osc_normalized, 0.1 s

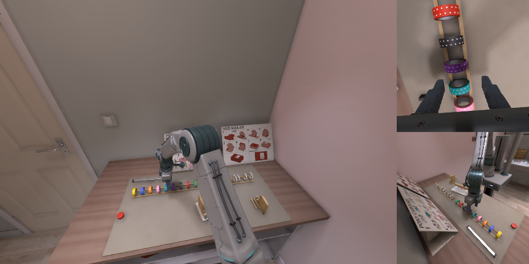R 564 207 84, 0 -1 -100, -100 8 0, 59. Base. Camera 13 134 739, 85 -16 -50, -18 -98 0

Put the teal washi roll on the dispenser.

[0.003, 0.004, -0.001, 0.000, 0.000, 0.000, -0.06, 0.000, 0.000, 0.000]
